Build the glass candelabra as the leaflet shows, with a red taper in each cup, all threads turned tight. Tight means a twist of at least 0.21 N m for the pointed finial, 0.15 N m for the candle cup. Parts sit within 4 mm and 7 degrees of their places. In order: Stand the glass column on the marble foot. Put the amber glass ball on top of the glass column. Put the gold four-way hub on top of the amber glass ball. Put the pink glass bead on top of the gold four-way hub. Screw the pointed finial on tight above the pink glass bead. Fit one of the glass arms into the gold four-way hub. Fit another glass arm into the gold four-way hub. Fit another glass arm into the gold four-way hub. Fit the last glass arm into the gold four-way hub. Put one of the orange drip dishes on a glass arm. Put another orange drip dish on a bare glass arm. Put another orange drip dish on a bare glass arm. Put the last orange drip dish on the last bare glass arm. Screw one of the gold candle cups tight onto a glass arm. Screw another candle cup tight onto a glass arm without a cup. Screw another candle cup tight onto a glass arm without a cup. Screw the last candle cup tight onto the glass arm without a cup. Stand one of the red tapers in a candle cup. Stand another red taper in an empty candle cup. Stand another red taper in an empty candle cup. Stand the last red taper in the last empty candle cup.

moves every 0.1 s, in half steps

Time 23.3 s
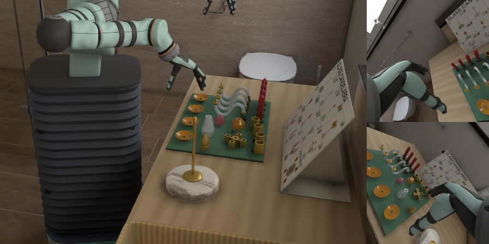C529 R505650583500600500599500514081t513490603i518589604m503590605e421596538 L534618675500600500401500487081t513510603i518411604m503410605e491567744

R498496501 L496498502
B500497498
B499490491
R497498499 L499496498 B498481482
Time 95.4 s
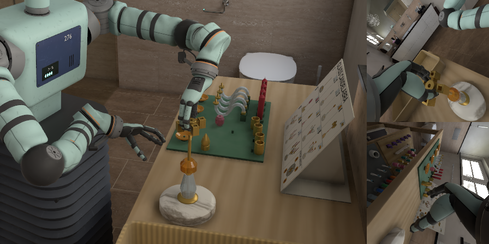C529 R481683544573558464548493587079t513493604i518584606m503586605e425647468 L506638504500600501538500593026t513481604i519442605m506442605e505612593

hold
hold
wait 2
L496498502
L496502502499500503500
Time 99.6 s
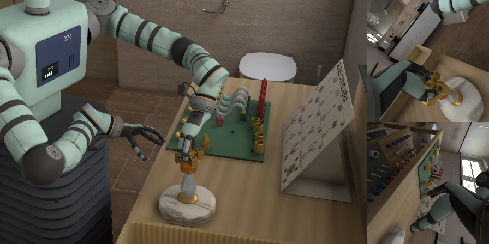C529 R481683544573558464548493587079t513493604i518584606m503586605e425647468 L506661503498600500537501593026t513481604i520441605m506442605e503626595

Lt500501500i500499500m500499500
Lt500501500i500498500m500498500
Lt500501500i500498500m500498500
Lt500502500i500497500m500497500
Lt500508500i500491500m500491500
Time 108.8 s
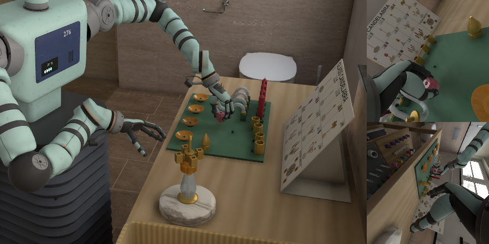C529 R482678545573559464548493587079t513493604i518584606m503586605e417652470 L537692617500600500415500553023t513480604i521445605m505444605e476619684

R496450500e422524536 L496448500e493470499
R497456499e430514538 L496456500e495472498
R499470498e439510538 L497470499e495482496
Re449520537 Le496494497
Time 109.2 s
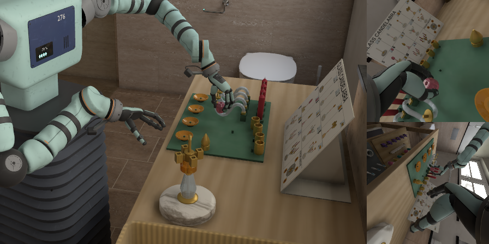C529 R481670545573558464548494587079t513493604i518584606m503586605e401656478 L536684617500600500415500553023t513480604i521445605m505444605e475612684

hold
Re490512507
hold
hold
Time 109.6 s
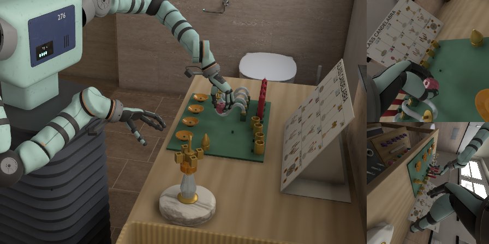C529 R482671545573558464548493587079t513493604i518584606m503586605e397659481 L536684617500600500415500553023t513480604i521445605m505444605e474613684

R496496500
B505496492
B513488477
B520482464
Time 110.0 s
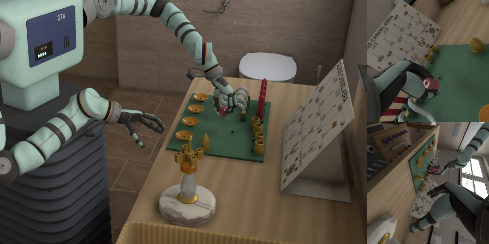C529 R481670537571557460552494585079t513493604i518584606m503586605e395659478 L539684607501600499418501557023t513480604i521445605m505444605e479613678

R502500486503500501500 B521482463
R502500490 B515487473
hold
hold
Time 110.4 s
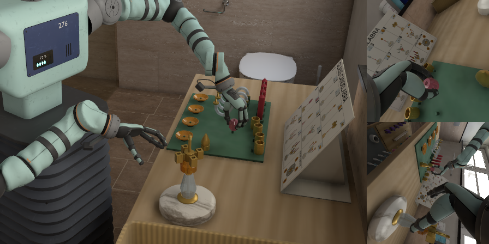C529 R482671522568559457558493581079t513493604i518584606m503586605e391659470 L544684588500600501421500562023t513480604i521445605m505444605e490612663

hold
hold
hold
Lt502481494i498510497
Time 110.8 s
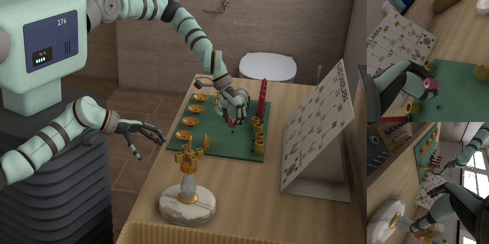C529 R481671524568558456558493581079t513493604i518584606m503586605e391659470 L544684590500600500421500562023t513480604i521445605m505444605e490613663

hold
hold
hold
hold
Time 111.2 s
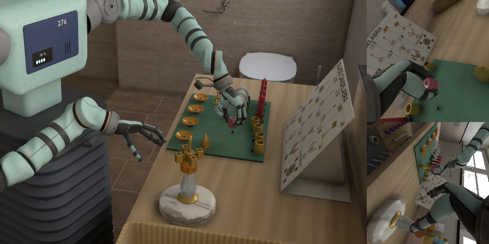C529 R481670524569558456558493581079t513493604i518584606m503586605e391659470 L544684591500600500421500562023t513480604i521445605m505444605e490613663

L496486488500502500500
L494474471500504500500
L492462459500506500500
L491452451500508500500
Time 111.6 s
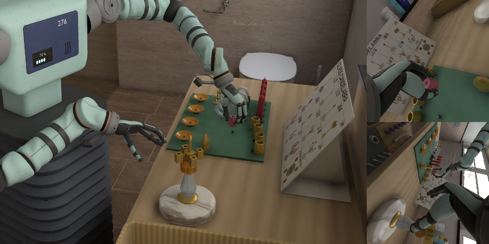C529 R481671524568558456558493581079t513493604i518584606m503586605e391659470 L543678584500600500424500565023t513480604i521445605m505444605e491612662

L489442438500512500500
L489434429500512500500
L487428421500514500500
L483430419500514500500
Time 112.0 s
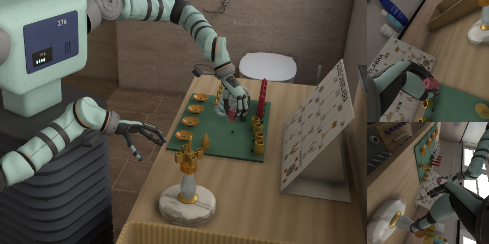C529 R481670524569558456558493581079t513493604i518584606m503586605e391659470 L541665568500600500430500572023t513480604i521445605m505444605e498611655

L479436414500514500500
L472444411498516501500
L466452407497518499500
L461462406499518498500
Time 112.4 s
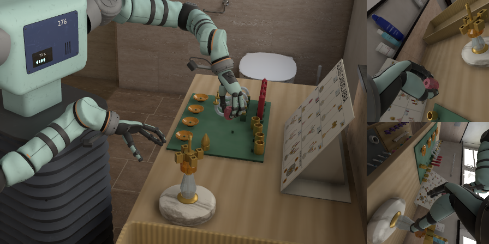C529 R481671524569558456558493581079t513493604i518584606m503586605e391659470 L535654548501600500440501580023t513480604i521445605m505444605e506613642

L456468406500518500500
L453470407500518500500
L450466411500518500500
L447458415498518501500
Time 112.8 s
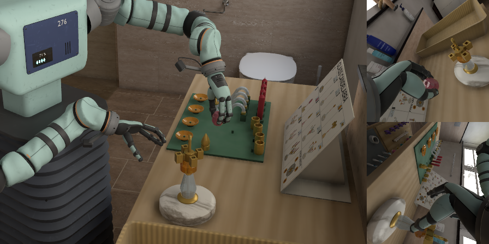C529 R481671524569558456558493581079t513493604i518584606m503586605e391659470 L524647528500600500451500587023t513480604i521445605m505444605e511614624

L445452418497518499500
L443450424497518499500
L444446430500516500500
L448450437500514500500
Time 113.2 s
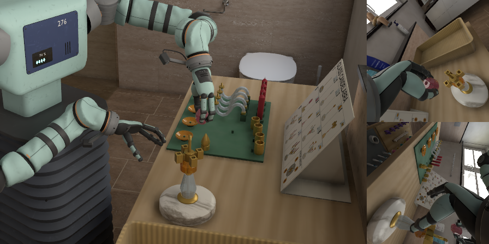C529 R481670524569558456558493581079t513493604i518584606m503586605e391659470 L512637511501600500463500593023t513480604i521445605m505444605e514610606

L456468449498512501500
L468492465498510501500
L483510484
L494518496
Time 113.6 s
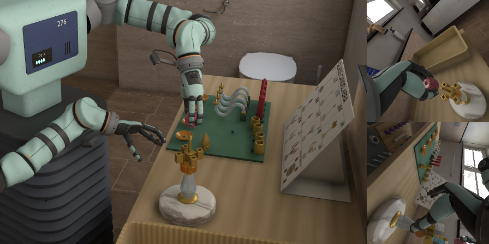C529 R481671524569558456558493581079t513493604i518584606m503586605e391659470 L507636504500600500468501595023t513480604i521445605m505444605e514609598

L498512501
hold
hold
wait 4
Lt501481495i498510497m501510496
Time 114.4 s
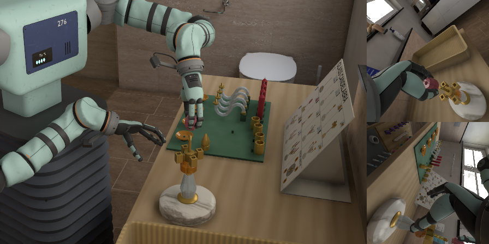C529 R481670524569558456558493581079t513493604i518584606m503586605e391659470 L507638505500600499468501595023t513480604i521445605m505444605e513610598

L496498502
L496502500502500499500
L496504500504500498500
L496506500
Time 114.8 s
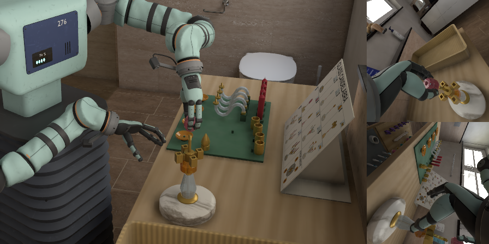C529 R481670524569558456558493581079t513493604i518584606m503586605e391659470 L507639505501600501468500595023t513480604i520445605m506444605e513610597

L496508500
L497508499
L498506501
L496504502
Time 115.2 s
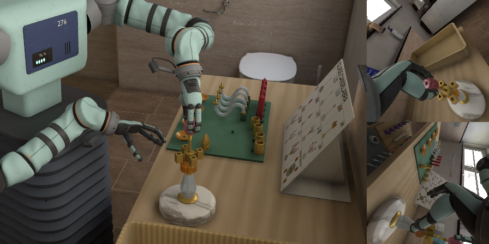C529 R481670524569558456558493581079t513493604i518584606m503586605e391659470 L507641504501600501468500595023t513480604i520445605m506444605e513612597

L496504502
L498504501
L498504501
L498504501
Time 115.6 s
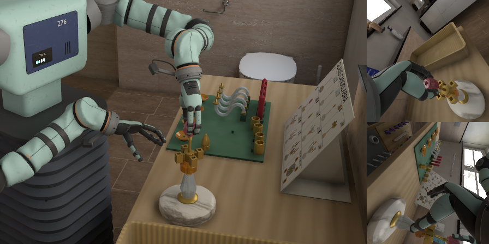C529 R481670524569558456558493581079t513493604i518584606m503586605e391659470 L506642504501600501468500595023t513480604i520445605m506444605e513613598

L498496501
hold
hold
L498498501
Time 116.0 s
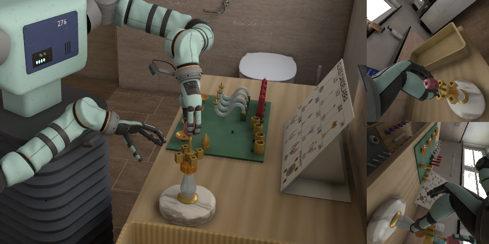C529 R481671524569558456558493581079t513493604i518584606m503586605e391659470 L507642504501600501468500595023t513480605i520445605m506444605e513613598

Lt502480494
hold
hold
L497498499
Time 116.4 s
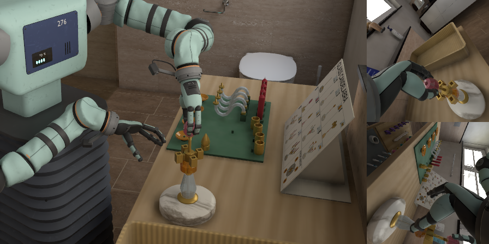C529 R481670524569558456558493581079t513493604i518584606m503586605e391659470 L507642504501600501468500595023t513480604i520445605m506444605e513613598

L498498496
L499498498
L501498502
hold
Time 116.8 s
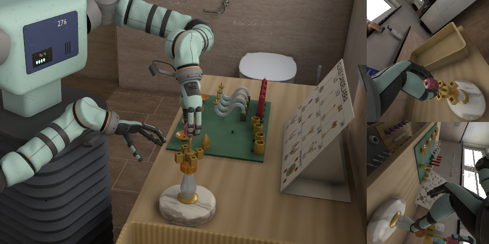C529 R481670524569558456558493581079t513493604i518584606m503586605e391659470 L507643504501600501468500595023t513480604i520445605m506444605e513613597

L500496504
L498496505
L496496505
L495498503
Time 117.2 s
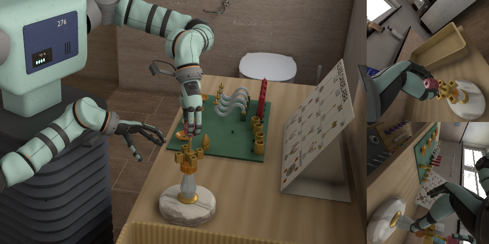C529 R481671524569558456558493581079t513493604i518584606m503586605e391659470 L507643504501600501468500595023t514480604i520445605m506444605e513613598

L493498504
L494496501
L495496498
hold
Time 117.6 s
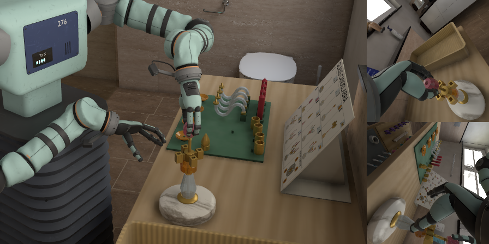C529 R481671524569558456558493581079t513493604i518584606m503586605e391659470 L506643504501600501468500595023t513480604i520445605m506444605e513613597

L499498498
L501498497
L502496499
L501496502
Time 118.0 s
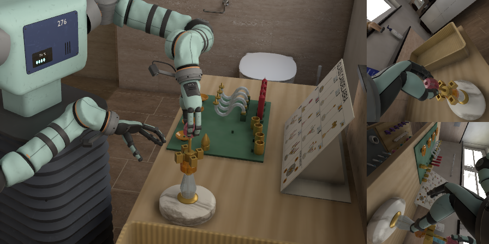C529 R481670524569558456558493581079t513493604i518584606m503586605e391659470 L507643504501600501468499595023t513480604i520445605m506444605e513613597

L497496504
L497498504
L496502502t503480494m499510496
L496504502
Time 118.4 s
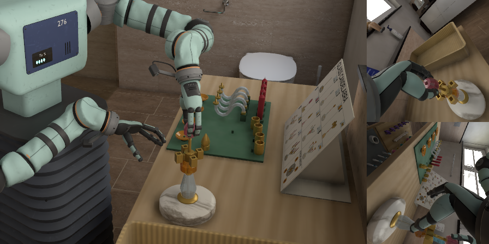C529 R481670524569558456558493581079t513493604i518584606m503586605e391659470 L507643504501600501468500595023t514480604i520445605m506444605e513613598

L496504502
L498504501
L498504501
L498504501
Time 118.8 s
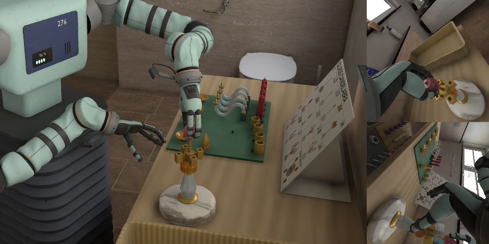C529 R481670524569558456558493581079t513493604i518584606m503586605e391659470 L507645504501600501468500595023t515480604i520445605m506444605e512614598

L498504501
L498502501
hold
hold
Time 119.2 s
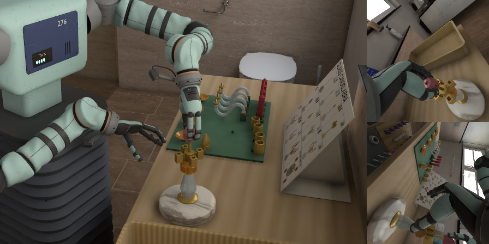C529 R481670524569558456558493581079t513493604i518584606m503586605e391659470 L507646504501600501468500595023t515480604i520445605m506444605e512615598

hold
Lt500480494
hold
L497498504
hold
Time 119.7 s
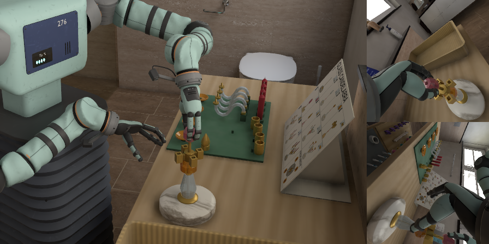C529 R481670524569558456558493581079t513493604i518584606m503586605e391659470 L507646504501600501468500595023t514480604i520445605m506444605e512615598

hold
L499508503
L499518503
L499524503
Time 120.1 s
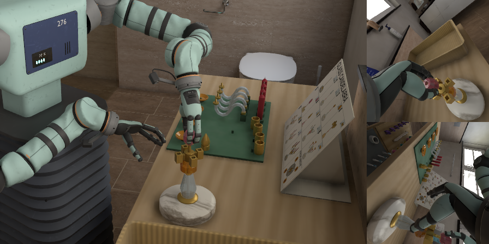C529 R481670524569558456558493581079t513493604i518584606m503586605e391659470 L507649504501600501468500595023t514480604i520445605m506444605e512616598

L499524503
L497520504
L497514504
L499512503
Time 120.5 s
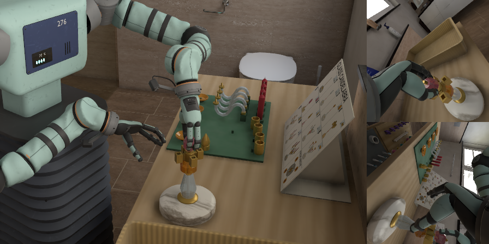C529 R481670524569558456558493581079t513493604i518584606m503586605e391659470 L507653504501600501468500595023t513480604i520445605m506444605e511619599

L499510503
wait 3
Lt501490498i499505499m500505499
Lt500499500i500501500m500501500
Lt500501500i500499500m500499500
Lt500502500i500499500m500499500
Lt500502500i500498500m500498500
Lt500503500i500498500m500498500
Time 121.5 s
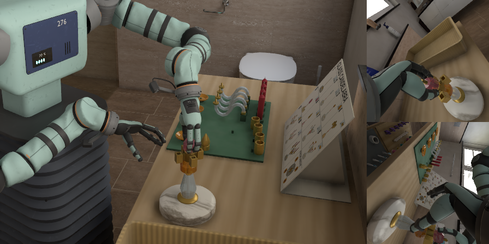C529 R481670524569558456558493581079t513493604i518584606m503586605e391659470 L507654504501600501468500595028t514482605i521442606m506441606e511620599

L498498501t500505500i499492500m500493500
Lm500494500
Lt499502500i499495500m500496500
Li500499500
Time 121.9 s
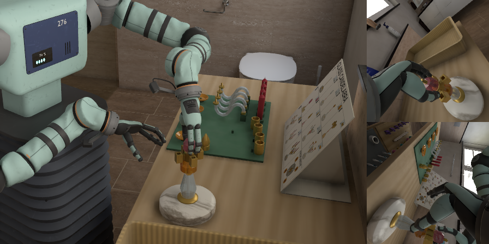C529 R481670524569558456558493581079t513493604i518584606m503586605e391659470 L507655504501600501468500595039t513486605i520435606m506435606e511620599

hold
hold
R505508493500498500500 L498482501
R514520484500494500500 L498468501
R522532473500490500500 L498452501
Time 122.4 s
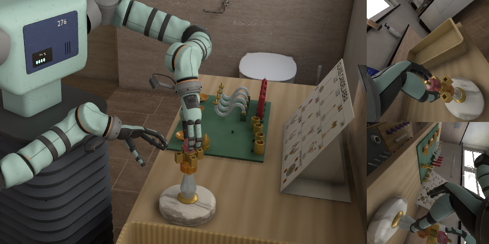C529 R484674522570558459555493583079t513493604i518584606m503586605e391657468 L507650505501600501468500595039t513486605i520435606m506435606e511618599

R530542467500488500500 L498442505502498499500t500502500i500498500m499498500
R535552459501488502500 L507448526502490499500t500503500i500497500m499497500
R542556454501486502500 L517462550500480500500
R543546462500488500500 L526490572498472501500
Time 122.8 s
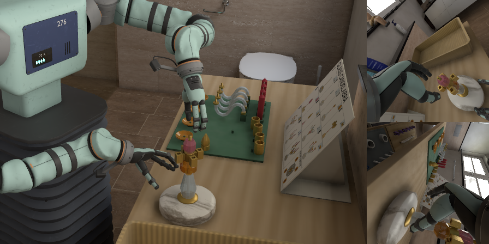C529 R492686512573559465547493588079t513493604i518584606m503586605e394651462 L509641512501600501458500591044t512489605i520432606m505432606e514611603

R541534470500494500500 L529518584500468500500
R533522481 L529526591501466502500
R523512488 L528524594501466502500
R510502493 L524520595500466500500
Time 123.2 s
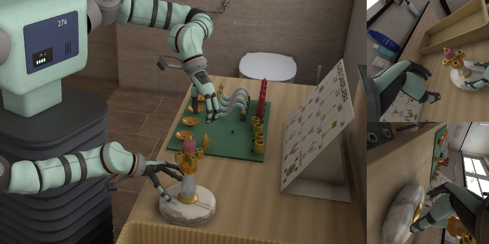C529 R499691508573559467546493589079t513493604i518584606m503586605e398649461 L516647532500600500436500577044t512489605i520432606m505432606e513611621

R501498497 L521518595500466500500
L519522594502466499500
L514530594503468501500
L510542589501470502500
